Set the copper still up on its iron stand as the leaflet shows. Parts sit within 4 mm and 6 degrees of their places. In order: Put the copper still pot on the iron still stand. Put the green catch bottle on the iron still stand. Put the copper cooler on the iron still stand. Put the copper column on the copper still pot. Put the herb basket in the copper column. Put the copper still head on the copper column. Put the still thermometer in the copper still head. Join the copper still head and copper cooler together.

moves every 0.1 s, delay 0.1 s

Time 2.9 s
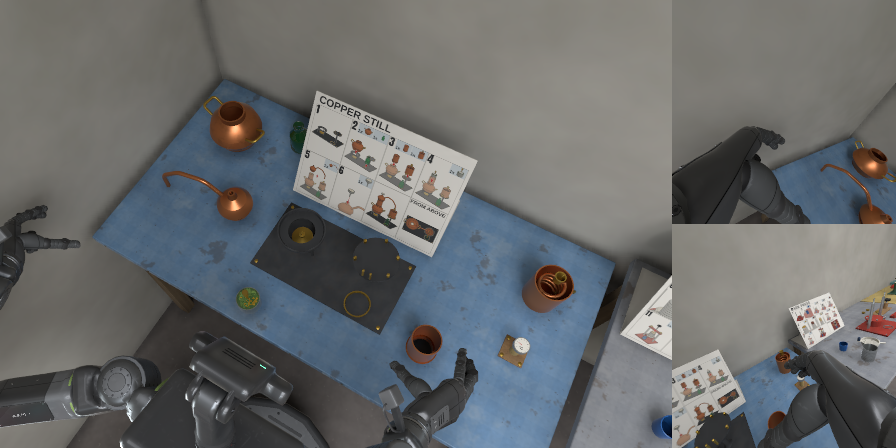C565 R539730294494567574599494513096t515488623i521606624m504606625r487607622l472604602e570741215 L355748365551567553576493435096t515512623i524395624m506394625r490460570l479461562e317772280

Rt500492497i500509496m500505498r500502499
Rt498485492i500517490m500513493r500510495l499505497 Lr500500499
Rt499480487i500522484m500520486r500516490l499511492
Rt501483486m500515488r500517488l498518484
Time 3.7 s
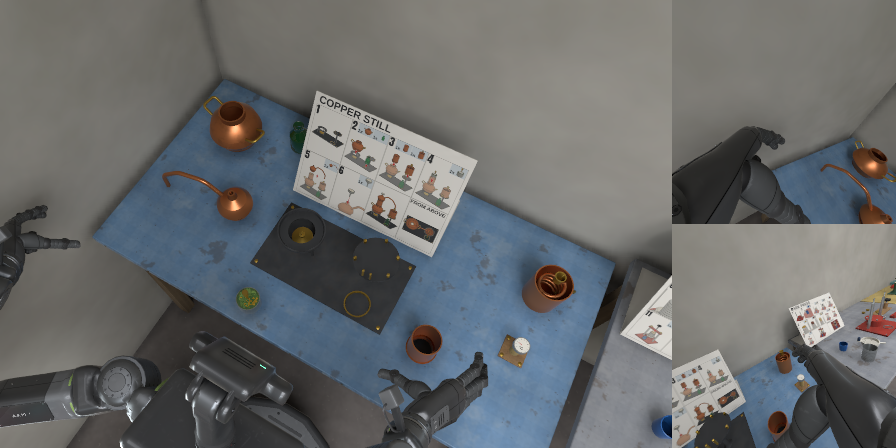C565 R539730294494567574599494513096t515465607i521629608m504628610r487627608l471620589e570741215 L355748365551567553576493435096t515512623i524395624m506394625r490460566l478461560e317772280

R508505505500502500500t500505505i500492506m500493506r500492507l501493506 L505501509500502500500t500499500i500504501m500501500
R519514512499506501500t500511510i500488510m500488510r500488510l502488511 L512503523500504501500t500491503i500507502m500505501r500500499l501499499
R531523521499511502500t500511509i500489509m500487509r500488509 L520506538500506501500t500498501i500501500m500503500
R540529526499514502500t500510506i500488508m500488508r500492505l500497503 L526507548500508501500t500498501m500502500
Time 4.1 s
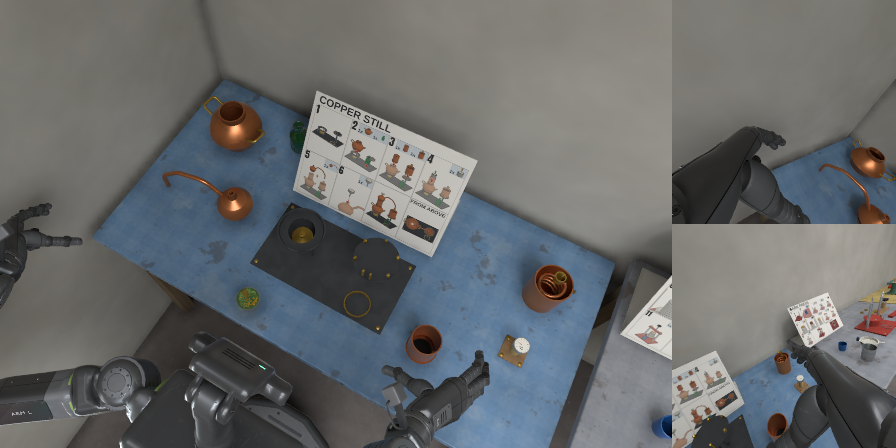C565 R541732296496567574599494511096t515468611i521623613m504623615r487622612l471615594e570742215 L357749368552567552574493434096t515510624i524399626m506395625r490460566l478461560e317771282

R544532528499515502500t500506503i500494504m500494503r500494504l500498502 L529507553500509501500e500488546
R545533527499516502500t500505502i500495503m500496502r500496503 L530507553500509502500e503489550
R545533527500516502500t500504502m500498501r500497502 L529507552500508502500r500500501e506492551
R545533527500516502500t500502502m500500501 L529507553500509501500e509495551
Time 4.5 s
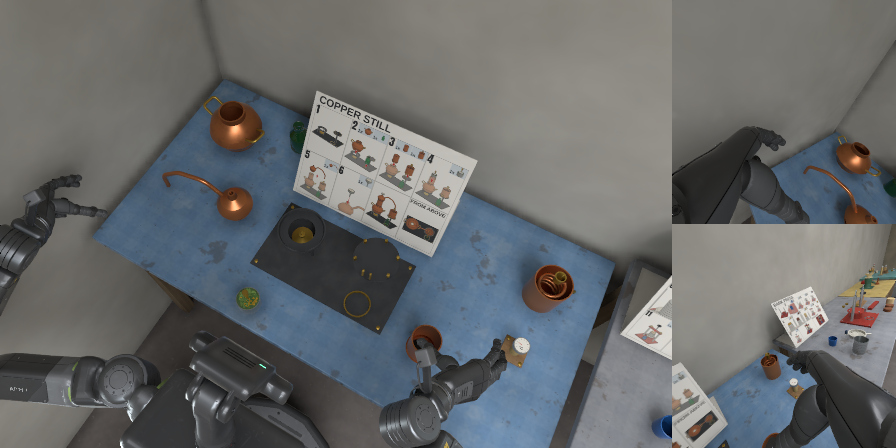C565 R558744306508568572600498492096t515479618i521613620m504613621r487613618l472610598e572747219 L367752387557569546567494426096t515508624i524398625m506397626r490460566l479461559e316766299

R545532527500516502500t500504501i500493502m500496501 L529507553501509501500t500501500
R545532528500516502500t500495497i500499500m500500501 L529507552501509501500
R545533528501516502500t500502501e504504522 L529508552501508502500
R545532527501516502500t500512504i500497501m500498500e503502524 L528508552501508501500
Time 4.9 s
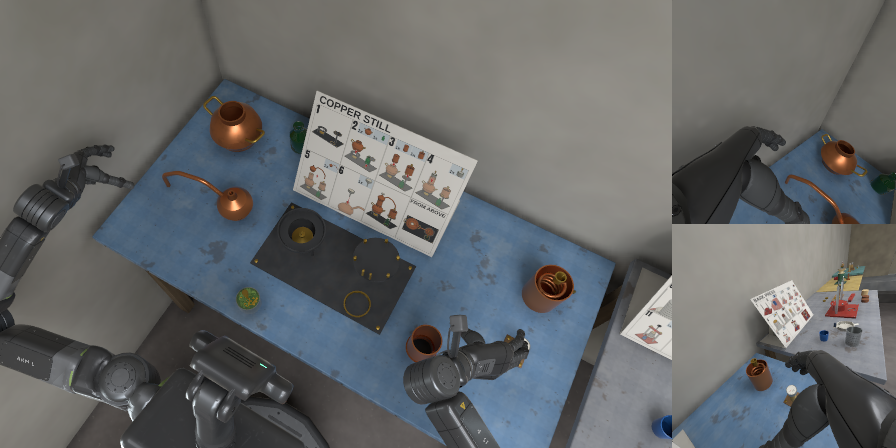C565 R575757317520569569596500471096t515482619i521607622m504610623r487612619l472609599e574750225 L378755408561570538557495418096t515509624i524398625m506397626r490460566l479460559e321764318

R544531527501516502500t500525506i500490503m500494500e503502527 L528508551501508501500
R545531527501516502500t500528505i500487504m500492501e502502531 L528510551501509501500
R544531527501515502500t500490497i500506498m500503499 L528511550501509501500
R545532527501515502500t500481496m500506499 L528514550501509501500
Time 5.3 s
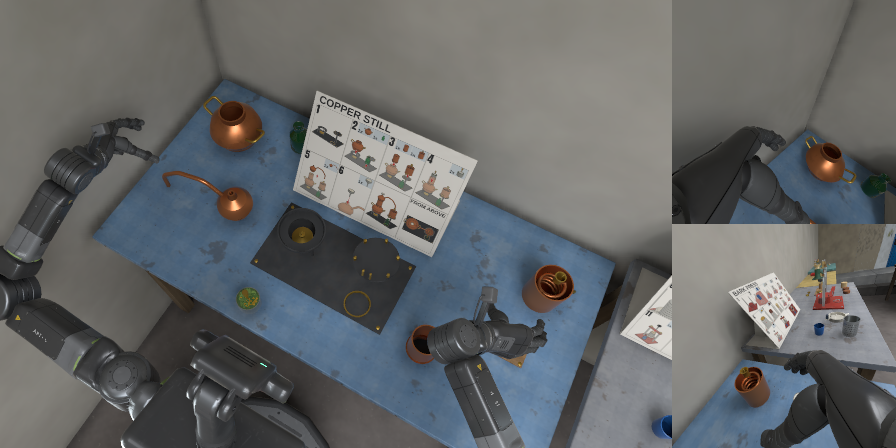C565 R593770328532570564588503452086t515502624i521600624m504606623r487612619l472609599e575751235 L390759428564571531547496412096t515509624i524398625m506397626r490460566l479460559e330765336

R544532527501516502500m500506499 L527515549501508501500
R544532527501516502500 L527517549501508502500
R539530525501515502500i500501500 L526520547501508502500
R532527523502512501500e492508540 L525523546502509501500
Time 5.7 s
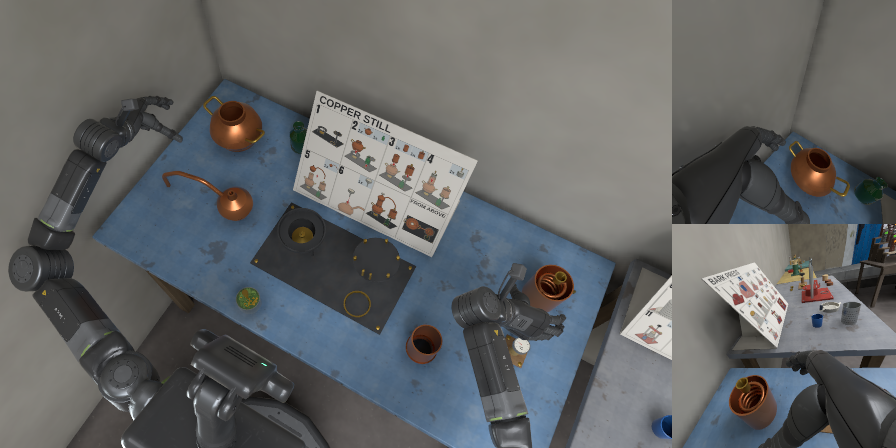C565 R610783338543571556576506435096t515484621i521611621m504611622r487612619l472609599e575754250 L400766448566572523536497407096t515509624i524398625m506397626r490460566l479460559e343768352

R522518516502509501500 L525526545502509501500
R511508508 L525528544502508501500
L526528537501507501500
L524525528501506501500
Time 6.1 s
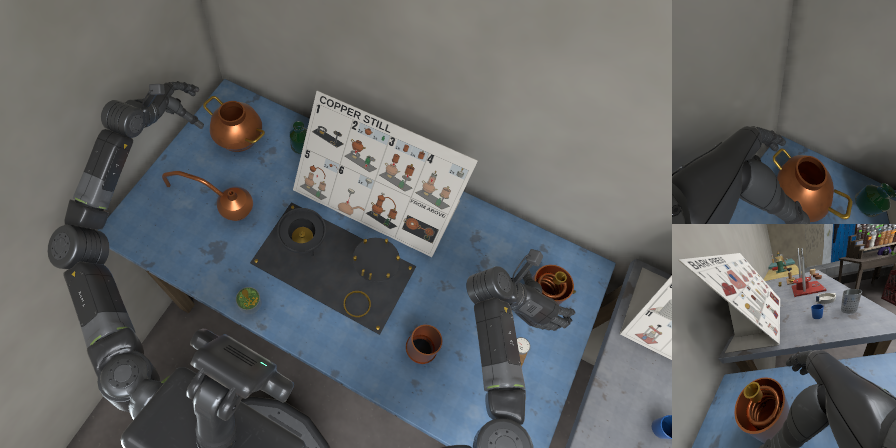C565 R620791345548571552567508426096t515483620i521611621m504611622r487612619l472609599e572756261 L410776465567573516524499403096t515509624i524398625m506397626r490460566l479460559e360770364

L517516518501505501500
L508507508
hold
R499498498
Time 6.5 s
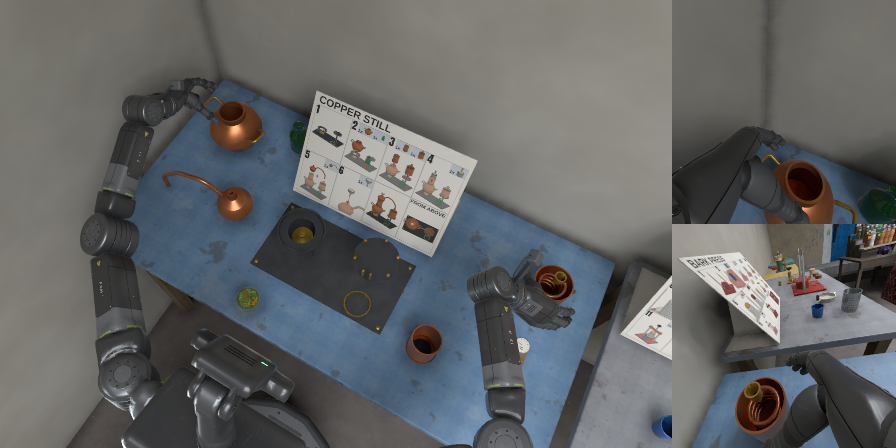C565 R620791345548570552567508426096t515483620i521611621m504611622r487612619l472609599e572756261 L418784474567574511517499402096t515509624i524398625m506397626r490460566l479460559e373770369

hold
hold
hold
L500497498
R500498498 L500496497
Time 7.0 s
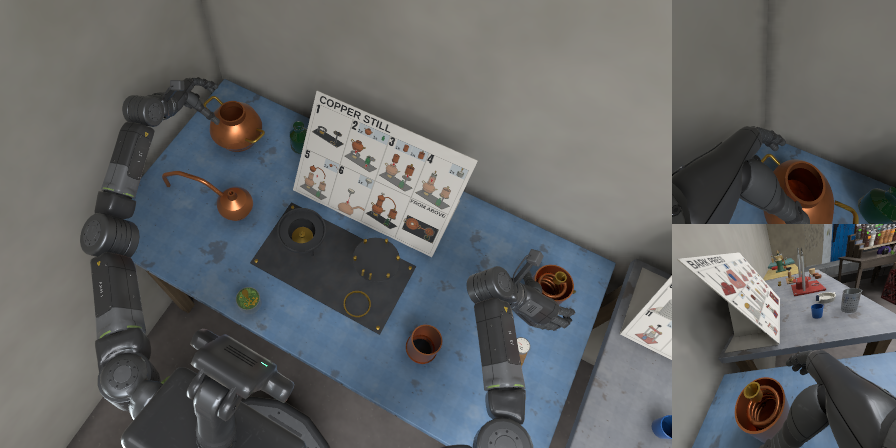C565 R620791345548570552567508426096t515483620i521611621m504611622r487612619l472609599e572756261 L417784474567574512518500402096t515509624i524398625m506397626r490460566l479460559e373770369

hold
hold
hold
L507506499501500499500
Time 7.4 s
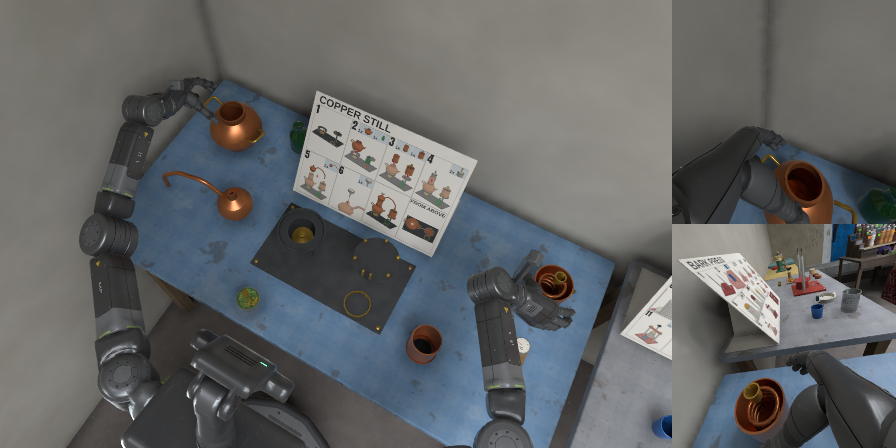C565 R620791345548570552567508426096t515483620i521611621m504611622r487612619l472609599e573756261 L417784473567574512518500402096t515509624i524398625m506397626r490460566l479460559e372770369

L513513500
L518518500
L518518501500499500500
L517517501
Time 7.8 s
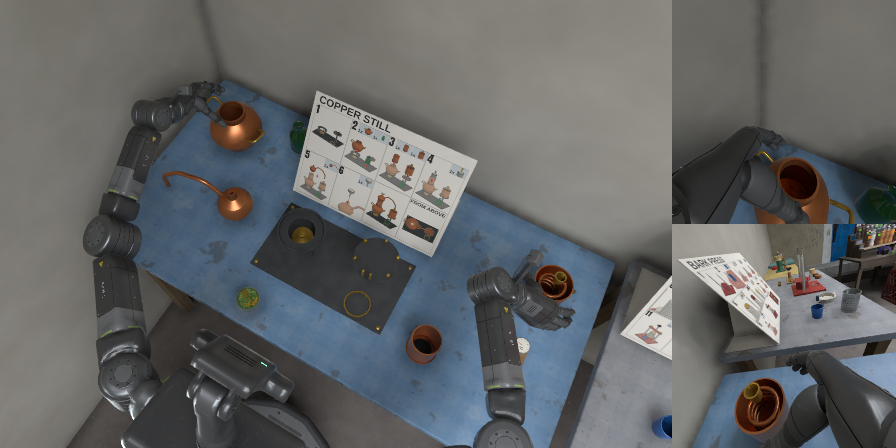C565 R620791345548570552567508426096t515483620i521611621m504611622r487612619l472609599e573756261 L422789474567573512518500402096t515509624i524398625m506397626r490460566l479460559e373773369

R500499499 L514515501
L509509500
hold
hold
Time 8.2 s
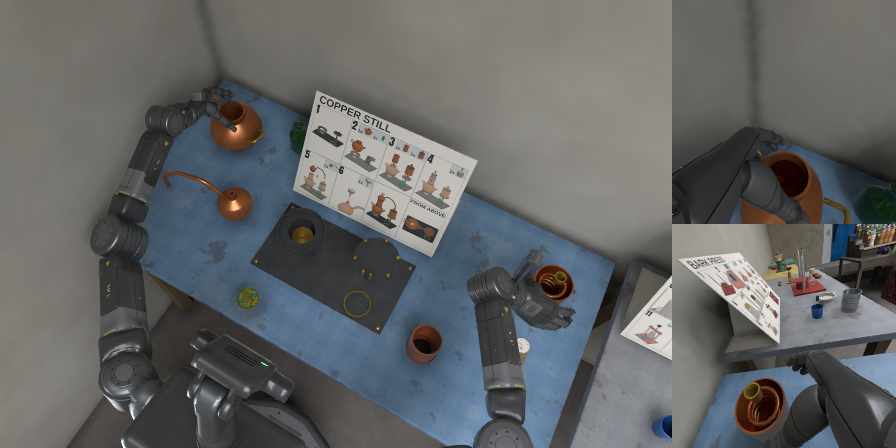C565 R620791345548570552567508426096t515483620i521611621m504611622r487612619l472609599e572756261 L427795475567573513519500402096t515509624i524398625m506397626r490460566l479460559e376775370

L500498498
hold
Lt500494500i500507500m500505499
L501499498t500489500i500512500m500511499
Lt500488500i500512500m500512500
Li500512500m501513500
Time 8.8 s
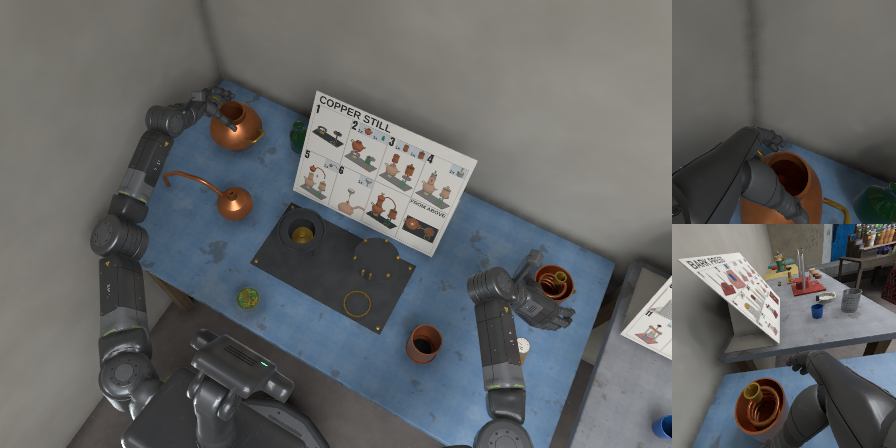C565 R620791345548570552567508426096t515483620i521611621m504611622r487612619l472609599e573756261 L427795475567573513519500402086t515504625i524405625m506402625r490460566l479460559e376775370

Lt500495498i500513500m501513500
L500499499t500491500i500512500m500512500
Lt500498500i499500500m499500500
Lt501480500i499504500m499504499r500500498l500500499
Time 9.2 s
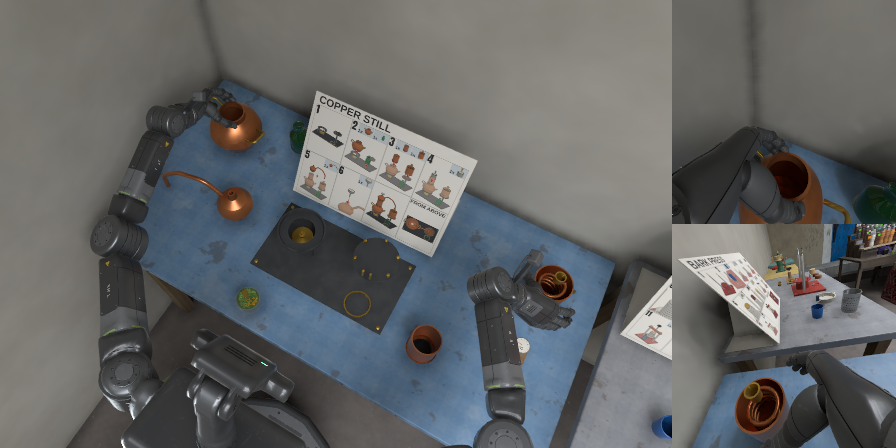C565 R620791345548570552567508426096t515483620i521611621m504611622r487612619l472609599e573756261 L427795475567573513519500402066t515497624i524417625m507415625r490460566l479460559e376776370

Lt502464496i499512499m500512498r500500497l500500497
Lt503454491i499520498m500519496
L500492498m500520496r500500497
L502480495t503456490i498522497m499522495r500500497l501499498
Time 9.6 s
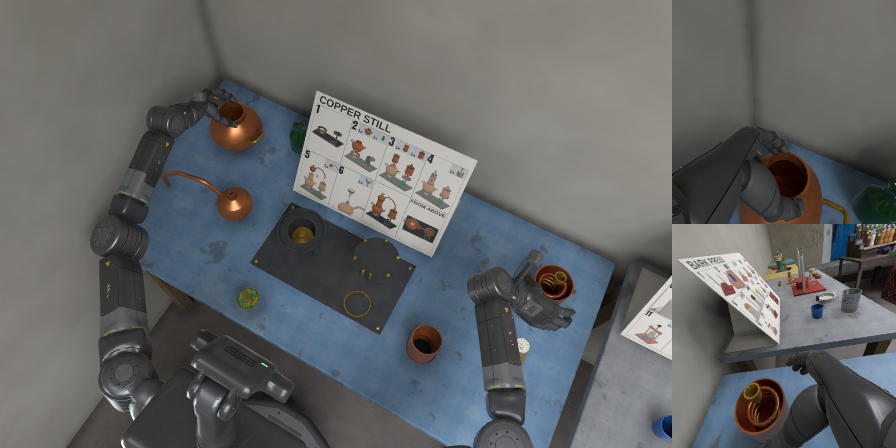C565 R620791345548570552567508426096t515483620i521611621m504611622r487612619l472609599e572756261 L428795474567573513519500402064t515494624i524416626m507414625r490460564l479460557e376776370

L507466486500499499500l501499498
L515455472501498499500t506457490r500500497l501499498
L521455459501497500500l500500498
L525460454t507457490r500499497l500500498
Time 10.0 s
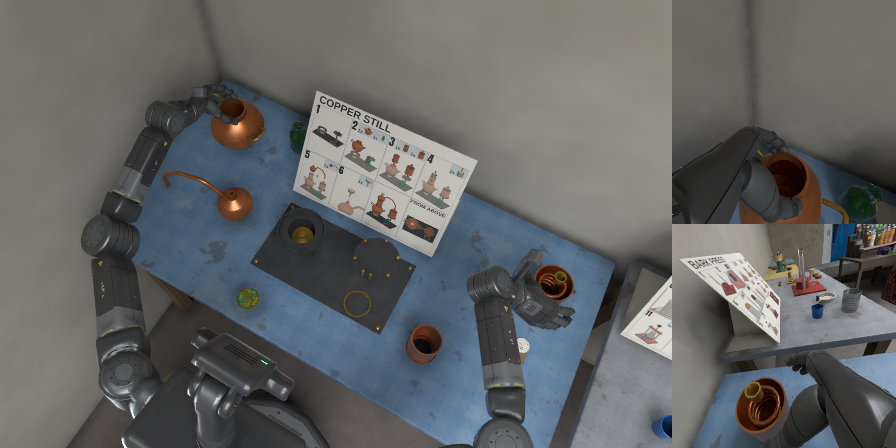C565 R620791345548570552567508426096t515483620i521611621m504611622r487612619l472609599e573756261 L431784468567573514521500402063t513493624i524415626m506414625r490460560l479459554e372773369

L528467452500498500500
L530474450500498499500r500499498l500499498
L530479448500497499500
L530483447r500499498
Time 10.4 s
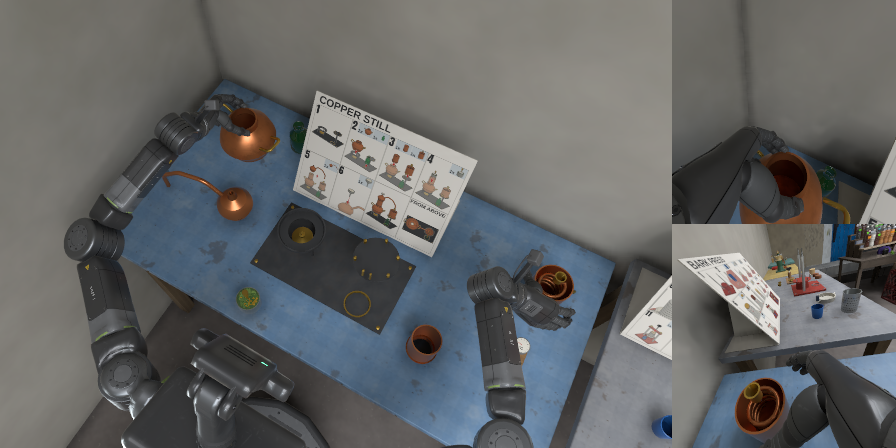C565 R620791345548570552567508426096t515483620i521611621m504611622r487612619l472609599e573756261 L442773450566573517524501403063t515493624i524415626m506414625r490459558l478459552e365770366

L531488446499498500500e499495500
L532493445499498500500
L532496445499497500500r499499499
L531496447500498500500
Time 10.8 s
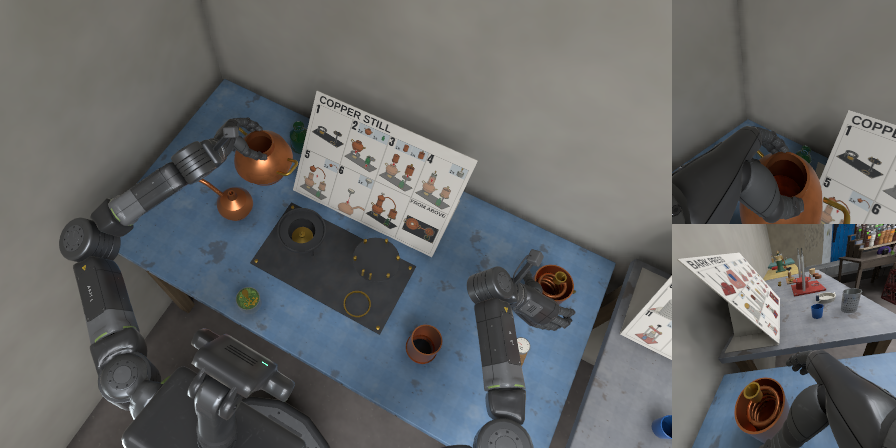C565 R620791345548570552567508426096t515483620i521611621m504611622r487612619l472609599e573757261 L453770430566573519528500404063t515493624i524415626m506414625r490458556l478458551e363769366

L532497446500498500500
L531497446500498500500
R500499499 L531497446500498500500
L531498446500498500500
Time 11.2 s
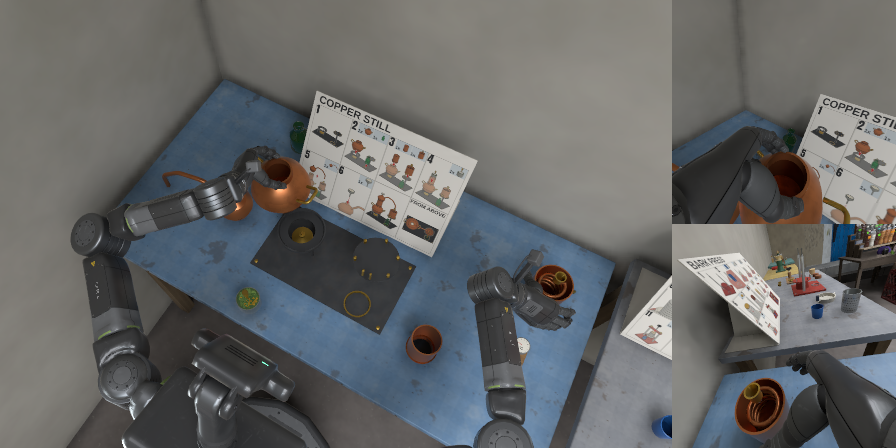C565 R620791345548570552567508426096t515483620i521611621m504611622r487612619l472609599e573757261 L465770410565573522531500405063t515493624i524415626m506414625r490457556l478458551e369768368

L528503452500498500500
L523511460499498500500
L514512474
L506507487
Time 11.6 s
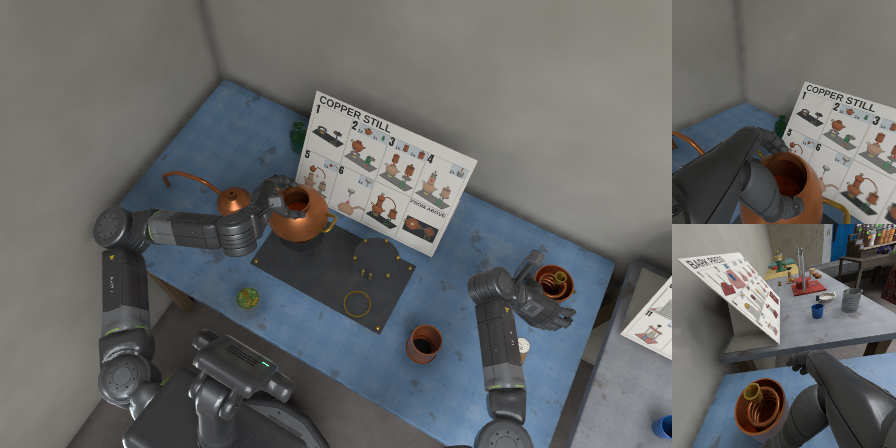C565 R620791345548570552567508426096t515483620i521611621m504611622r487612619l472609599e573757261 L476773393564573524534500406063t515493625i524415626m506414625r490457556l478458551e381767372

hold
L498497499500500500500
hold
hold
L499499500500500502500
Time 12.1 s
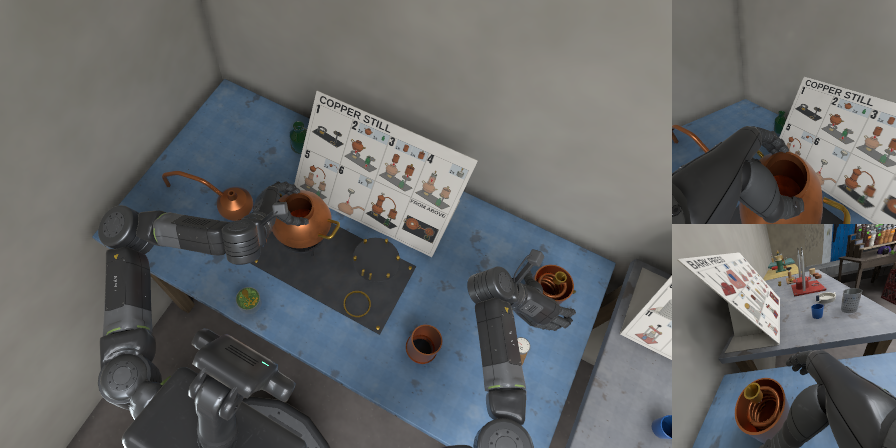C565 R620791345548570552567508426096t515483620i521611621m504611622r487612619l472609599e573757261 L477774392564573524535500406063t515493625i524415626m506414625r490457556l478458551e383768372

L500502501500500503500
L500508501
L499512500
L498511499
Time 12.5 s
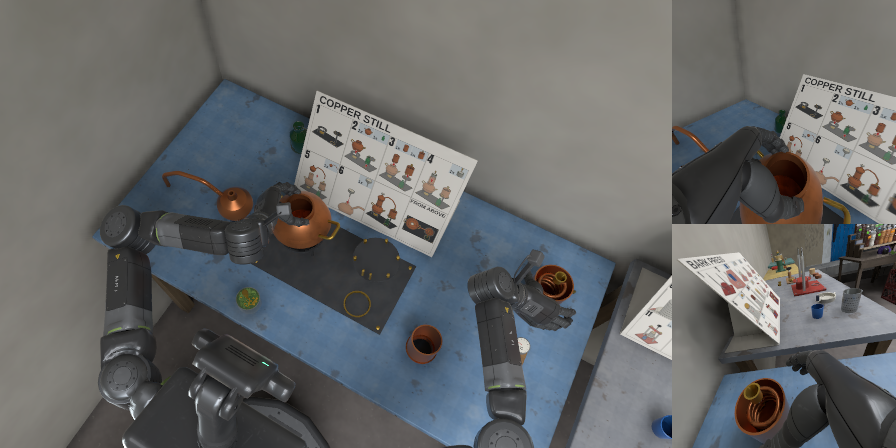C565 R620791345548570552567508426096t515483620i521611621m504611622r487612619l472609599e573757261 L477777392562575524535501406063t515493625i524415626m506414625r490457556l478458551e384768372

L498505499
L499500499
hold
hold
L499499499t503467495i498518498m500517497
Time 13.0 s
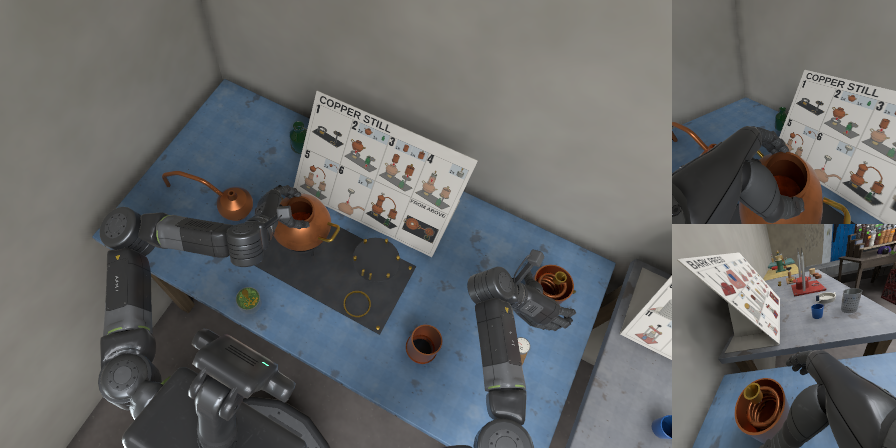C565 R620791345548570552567508426096t515483620i521611621m504611622r487612619l472609599e573757261 L477779392562575524535501406063t515493625i524415626m506414625r490457556l478458551e383770372

Lt501489500i499506500m500506500
Lt500501500i500499500m500499500
Lt500501500i500499500m500499500
Lt500501500i500498500m500498500
L498497499t500501500i500498500m500498500
L490488496t500505500i500494500m500494500r500501501l500501501
L481478494t500509499i500489500m500490500r501503503l500501504
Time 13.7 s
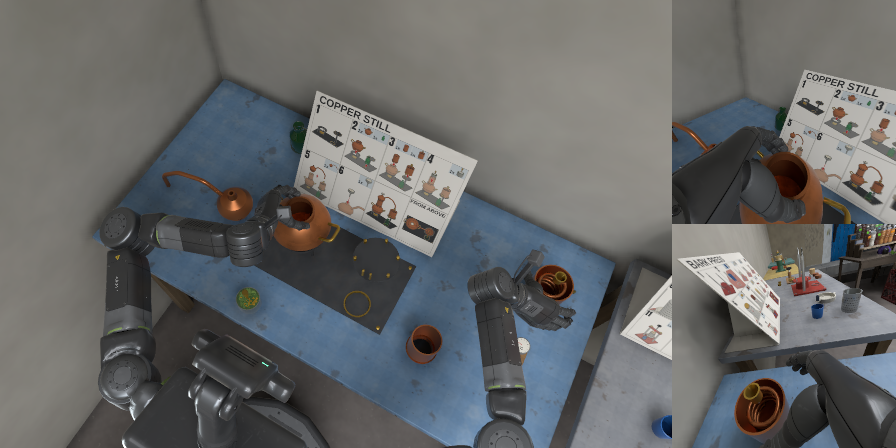C565 R620791345548570552567508426096t515483620i521611621m504611622r487612619l472609599e573757261 L477779392562575524535501406070t515497624i524412626m506411625r490457556l478458551e383770372

L472470500500500501500t500512500i500486500m500486500r500502506l500501503
L469470512t500508500m500491500l501501506
L476482532500501502500i500497500m500497500r500500503l501501504
L487498549499501502500r500500502l501501504
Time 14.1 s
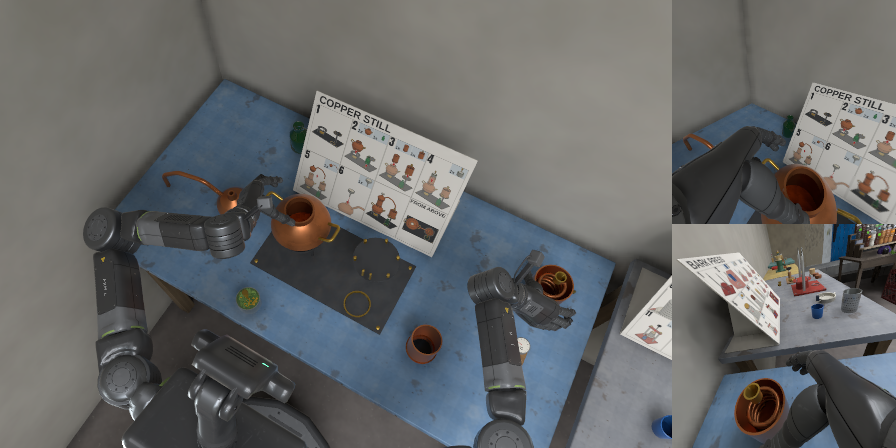C565 R620791345548570552567508426096t515483620i521611621m504611622r487612619l472609599e573757261 L467769394561575524535501406096t515509624i524397625m506398626r490460562l478460556e376766370

L494509560499501502500t500499500r500500502
L496512563499500502500r500500502
L496512561500500502500r500500502l500500501
L497512560500500502500r500500502
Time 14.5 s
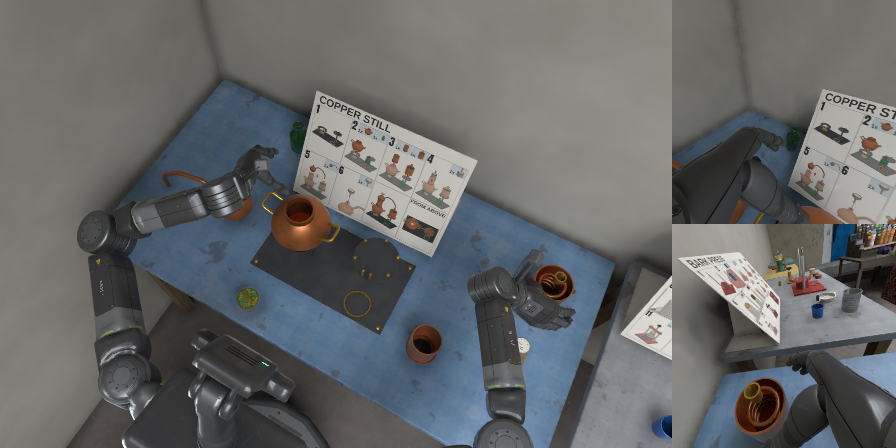C565 R620791345548571552567508426096t515483620i521611621m504611622r487612619l472609599e573757261 L464772416559578521533500406094t515508624i524398626m506398626r490460564l479461559e372768369

L497516560500501502500
L498521559500501502500
L498527556500500502500
L498532553500500502500
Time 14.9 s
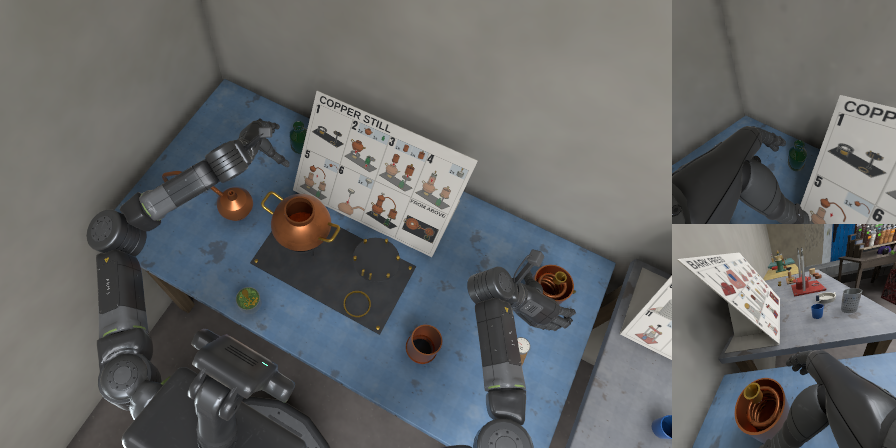C565 R620791345548570552567508426096t515483620i521611621m504611622r487612619l472609599e573757261 L463779439557580519532500405094t515508624i524398626m506398626r490460566l478461560e377770370

L499538550500500502500
L500541546500500502500
L504539536500500502500
L507534527500500502500
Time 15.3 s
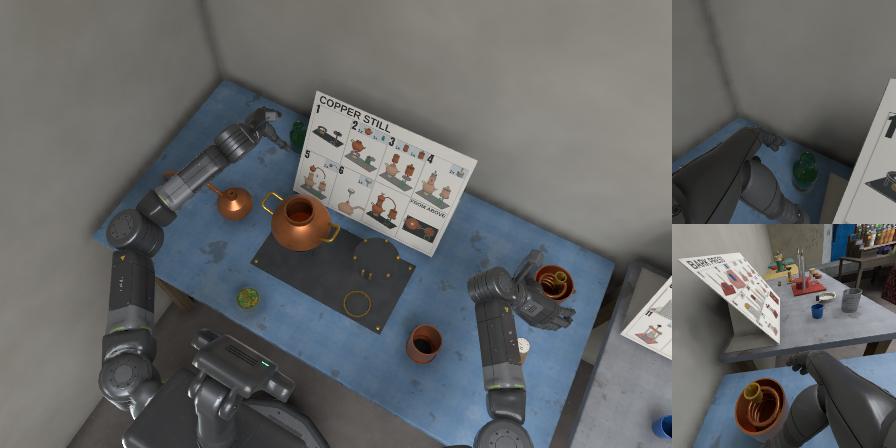C565 R620791345548570552567508426096t515483620i521611621m504611622r487612619l472609599e573757261 L462794458555581518531500405094t515508624i524398626m506398626r490460566l478461560e385773372

L506521514
L503509505
hold
hold
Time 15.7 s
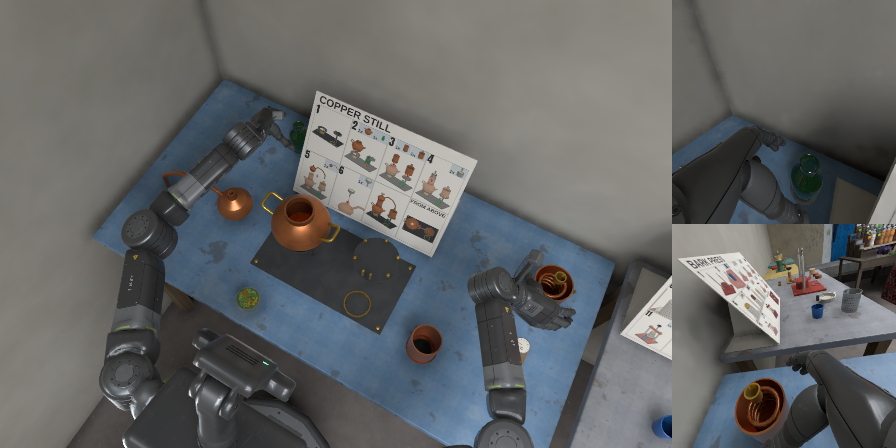C565 R620791345548570552567508426096t515483620i521611621m504611622r487612619l472609599e573757261 L464801464554582518531500405094t515508624i524398626m506398626r490460566l478461560e393776373

hold
hold
L506508500t500496501m500502500
L512516502500500499500t500494501i500506500m500504500
L517522503t500495500i500507500m500504500
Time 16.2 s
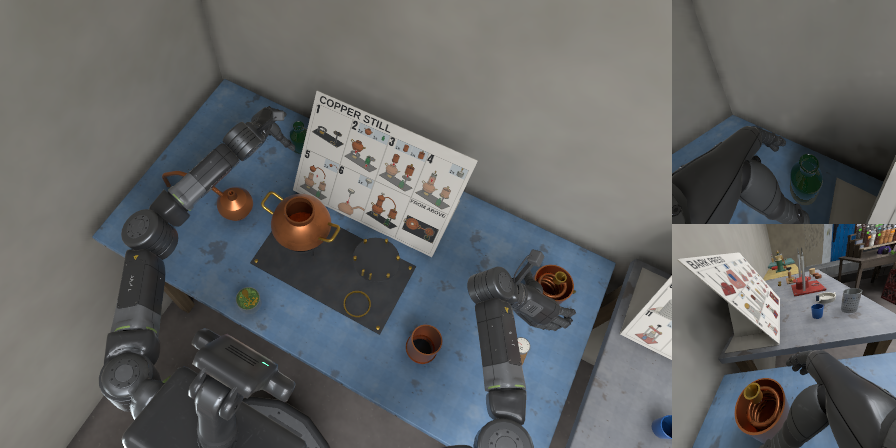C565 R620791345548570552567508426096t515483620i521611621m504611622r487612619l472609599e573757261 L465802464554582518531501405094t515507624i524398626m506399626r490460566l478461560e393776373

L516521504t500497500i500502500m500504500
L515520503t500498499i500502499m500504499
L512518502500499500500t500493501i500502500m500504500r500500499l501500499
L507511501t500499500i500499500m500501500r500500501l501500500
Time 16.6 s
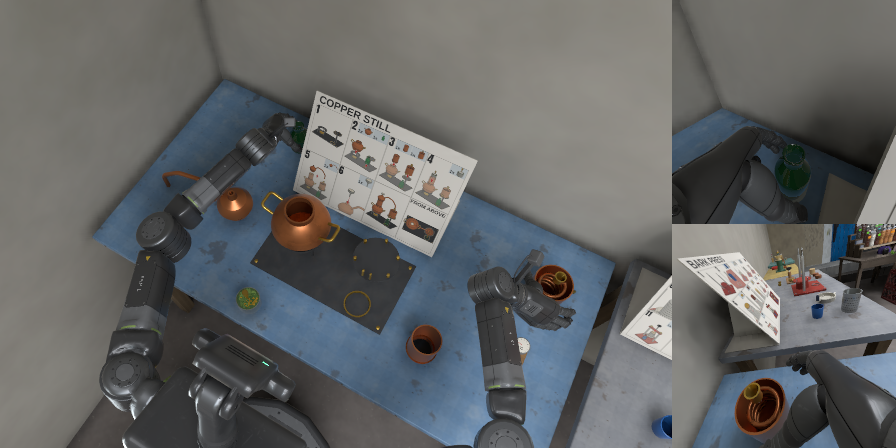C565 R620791345548570552567508426096t515483620i521611621m504611622r487612619l472609599e573757261 L471811466555582518531500405083t515502625i524404626m506404625r490460566l478461560e401779373

Li500500499
L499499499500500500500i500500499r500500501
hold
hold
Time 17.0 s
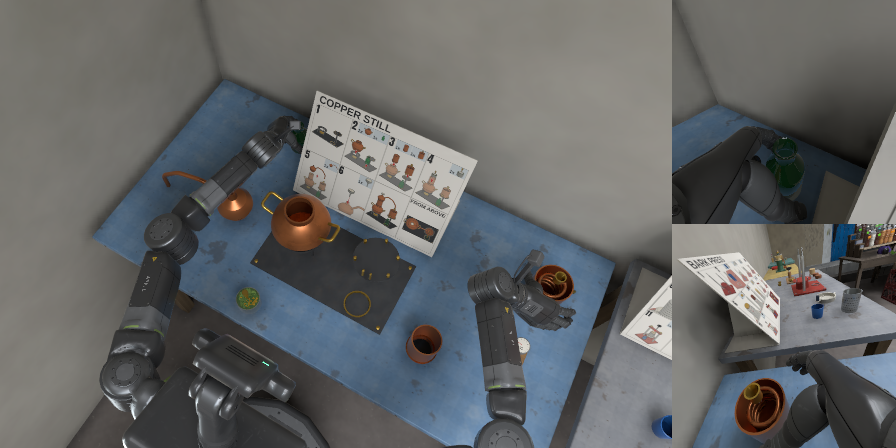C565 R620791345548570552567508426096t515483620i521611621m504611622r487612619l472609599e573757261 L473814466555582518532500405079t515500625i524406625m506405625r490460566l479461560e404780372

L498499500t500496500i500507501m500505500
Lt500490500i500513501m500511500
Lt500489500i500513500m500512500
L499499499500501500500t500490500i500510500m500512500
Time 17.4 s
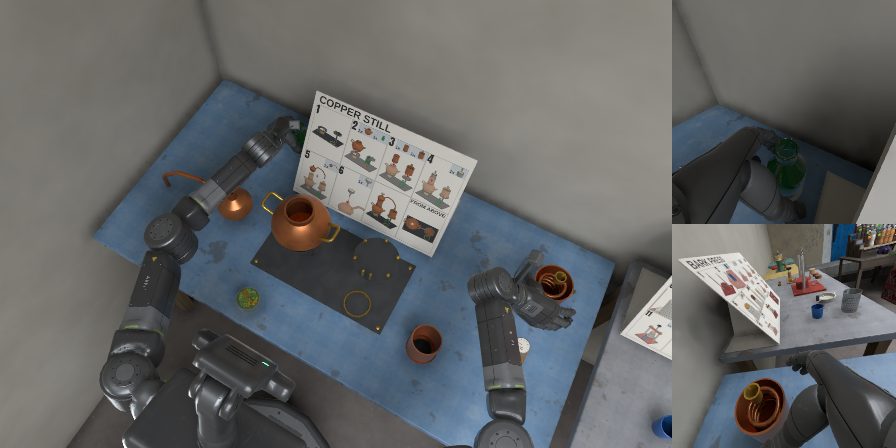C565 R620791345548570552567508426096t515483620i521611621m504611622r487612619l472609599e573757261 L473814467554582518532500405071t515496625i524412626m506410625r490460566l479461560e404780372

Lt500490500i500511500m500512500
Lt499491500i500512500m500512500
Lt499500500i500500499m500501500
Lt500493499i500500499m500502498r500499498l500500499
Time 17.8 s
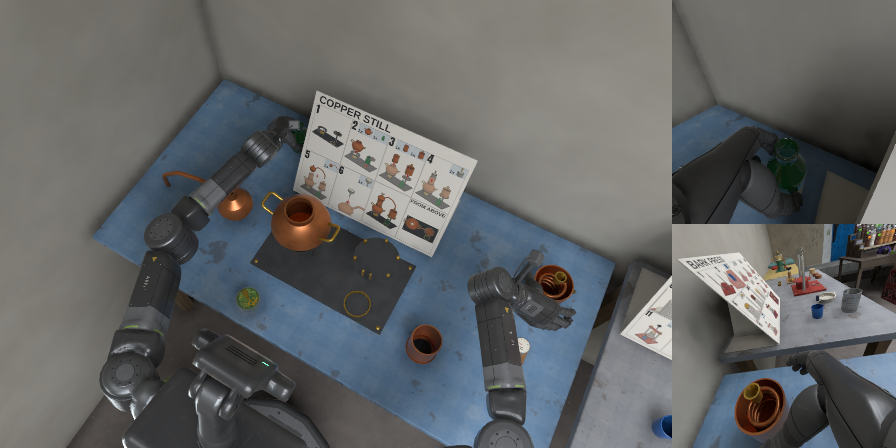C565 R620791345548570552567508426096t515483620i521611621m504611622r487612619l472609599e573757261 L473814467555582518531500405049t515488625i524425626m506423626r490460566l479461560e404780372

Lt501485498i499502499m500504498r500500497l500500497
L499496498t501483498i499506500m500507498r500500497
L497486495t501483497i499510499m500511498r500500497l501500497
L495473490t501483497m500512497r500500497l501499498
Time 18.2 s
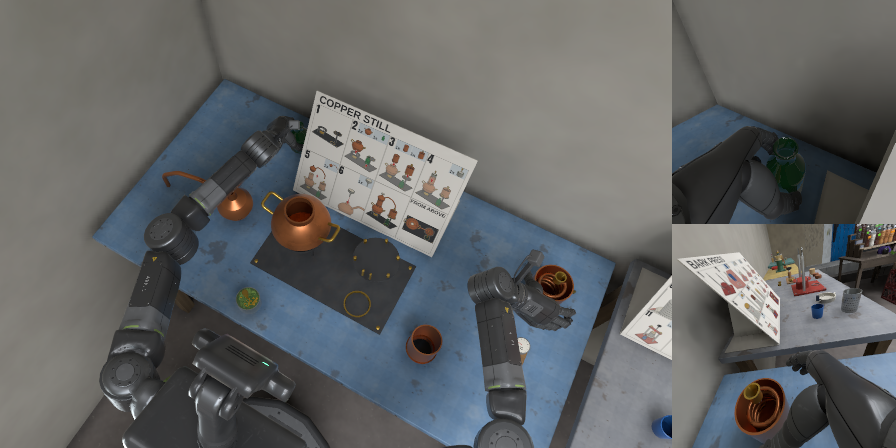C565 R620791345548570552567508426096t515483620i521611621m504611622r487612619l472609599e573757261 L473814466554582517531500405048t515485624i524424625m506421625r490460564l479461557e404780372

L489463479i499510498m500513497r500500497l501499498
L483459467m500512497r500500497l500500498
L478459459l500500498
L476459456t502481497i499508499m500510498r500499497l500500498
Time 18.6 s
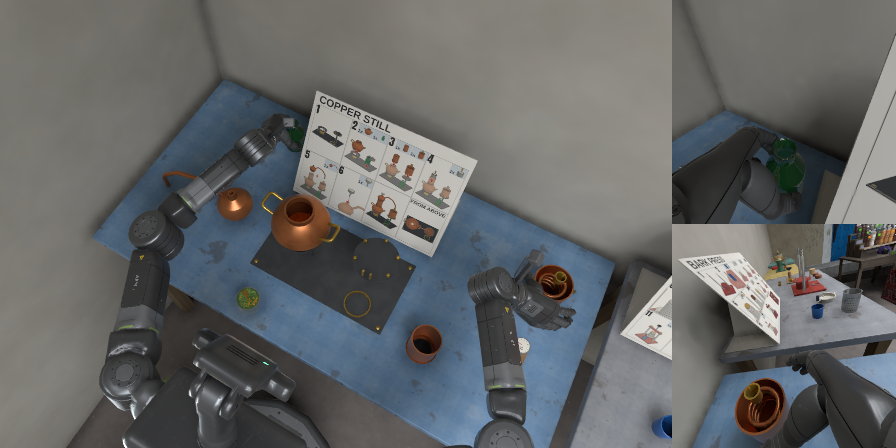C565 R620791345548570552567508426096t515483620i521611621m504611622r487612619l472609599e573757261 L470803460554582518531500405047t515486624i524426625m506423625r490460560l479460555e394777373

L476462456
L477463455l500499498
L478464454499500501500
L478465453m500511497r499499499
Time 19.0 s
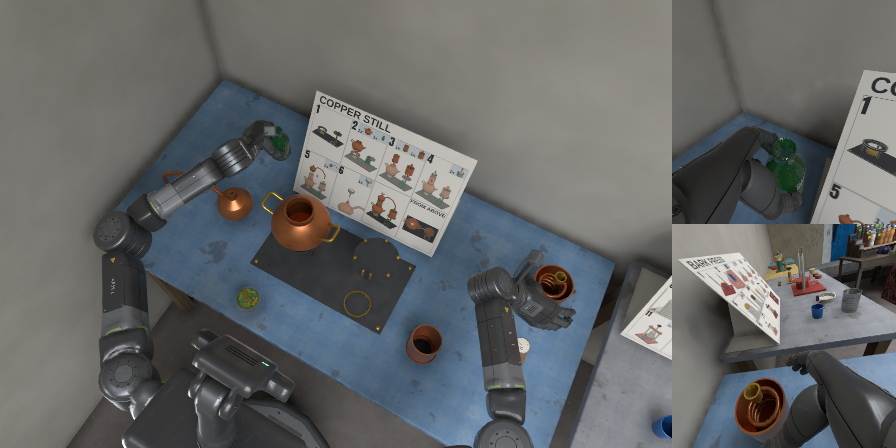C565 R620791345548570552567508426096t515483620i521611621m504611622r487612619l472609599e573757261 L461788443554582518531500405047t515486624i524425625m506423626r490459558l479460552e377773370

L480467451
L482470449
L486474446r500499499l500499499
L489478443
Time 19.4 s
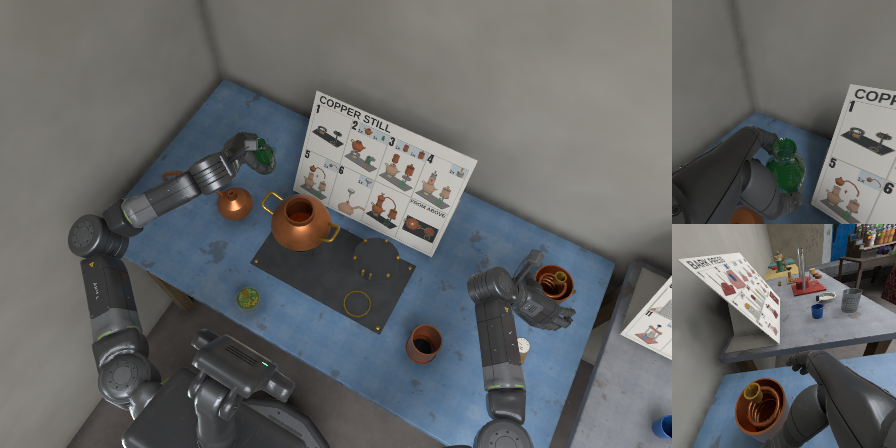C565 R620791345548570552567508426096t515483620i521611621m504611622r487612619l472609599e573757261 L453776425554582518532500405047t515486624i524425625m506423626r490458557l478459551e366768367

L495484441
L499490440499501501500e497491498
L505496439e503491501
L509502440e511491504
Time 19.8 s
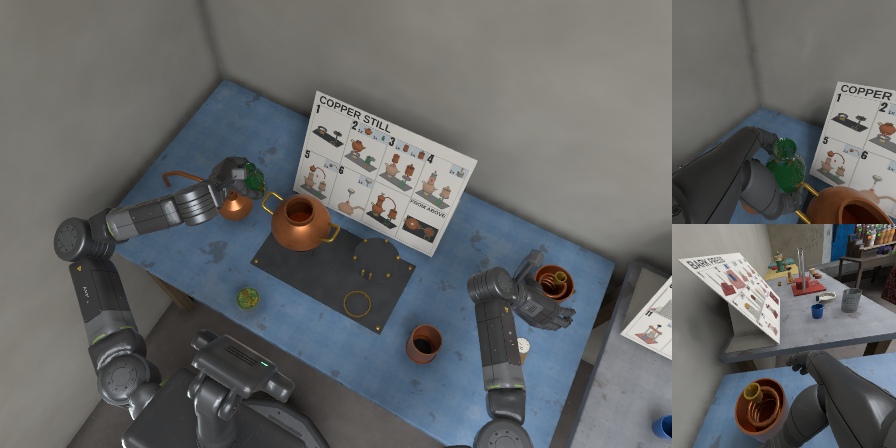C565 R620791345548570552567508426096t515483620i521611621m504611622r487612619l472609599e573757261 L451770403554582518532500405047t515486624i524425625m506423626r490458556l478458551e362765365

L514508440e520493508
L518513442e526487509
L522516445e530478509
L525518446e537467507
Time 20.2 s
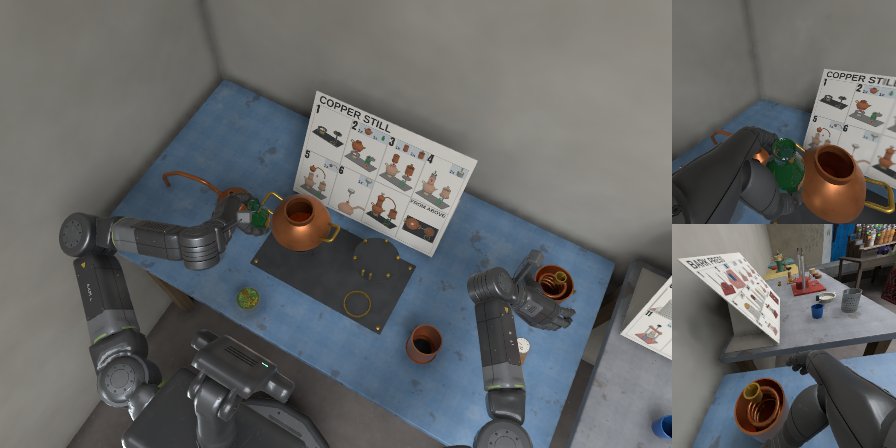C565 R620791345548571552567508426096t515483620i521611621m504611622r487612619l472609599e573757261 L455773381553583518531500405047t515486624i524425625m506423626r490458556l478458551e367762367

L527520448499500501500e545464507
L530521452e553460503
L535522456e560458499
L539523460e566459493
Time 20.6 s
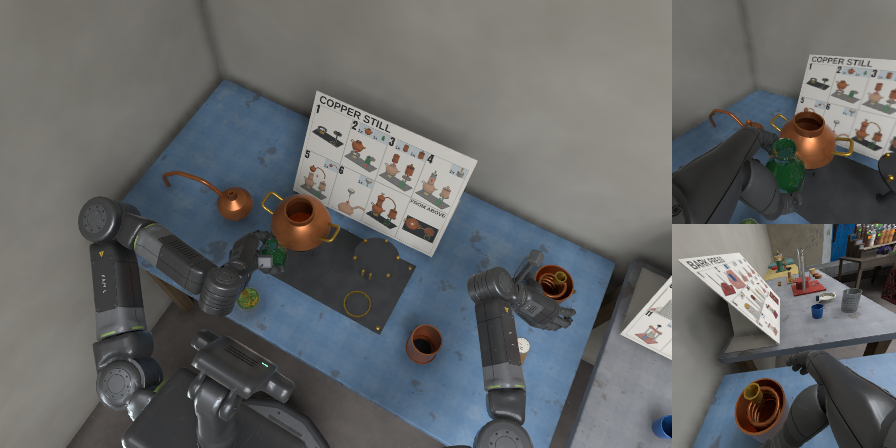C565 R620791345548570552567508426096t515483620i521611621m504611622r487612619l472609599e573756261 L466781361553583518532500405047t515486624i524425625m506423626r490458556l478458551e383749370

L544523468499500501500e567463487
L548523476e566468481
L551523486e560485483
L553523494
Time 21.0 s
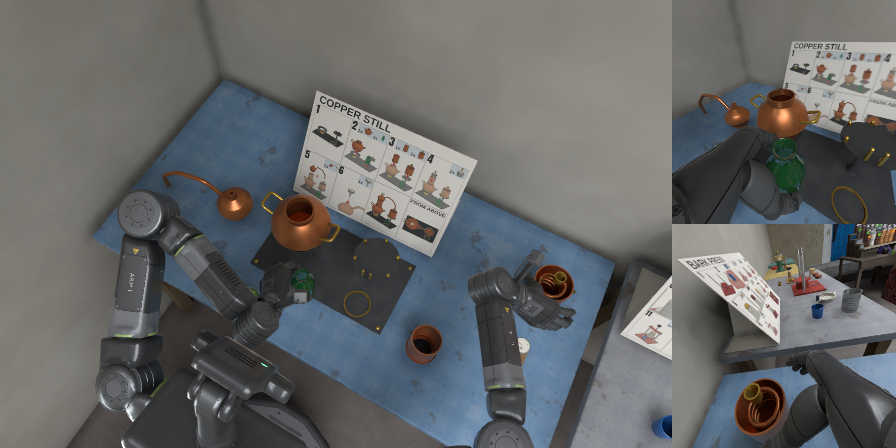C565 R620791345548570552567508426096t515483620i521611621m504611622r487612619l472609599e572756261 L482790349552584517532500405047t515486624i524426625m506423626r490458556l478458551e409734365

L553524499
L551525501500501500500
L542526500
L531524500
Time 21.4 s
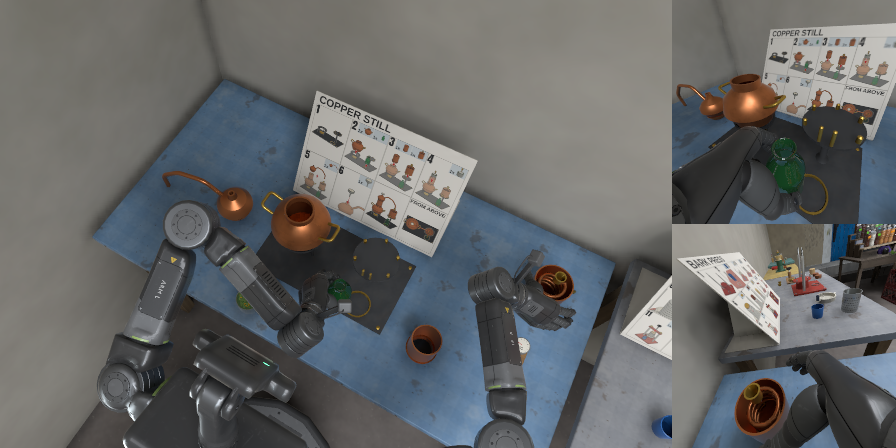C565 R620791345548570552567508426096t515483620i521611621m504611622r487612619l472609599e573757261 L503801347551584517532500405047t515486624i524426625m506423626r490458556l478458551e429737361

L516516500500500500500
hold
L499499500
hold
